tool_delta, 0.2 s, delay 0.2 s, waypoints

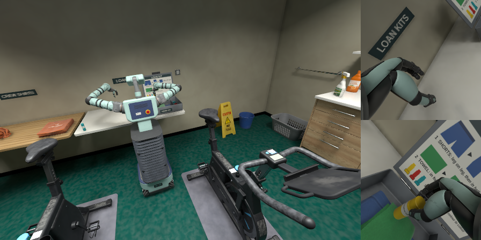R -404 620 2003, -5 99 11, -40 -12 91, 22, tips 13 20 104, 17 56 105, 4 55 105. L -889 549 1895, 2 98 18, -11 18 -98, 50, tips 13 -8 104, 18 -71 105, 3 -70 105. Base. Camera 822, -4 46 89, 100 8 0

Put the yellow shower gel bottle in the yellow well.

R458471496500500500486t501518495i500488496m500495498 L498500500500500500501t500500500i500500500m500500500 B500500500
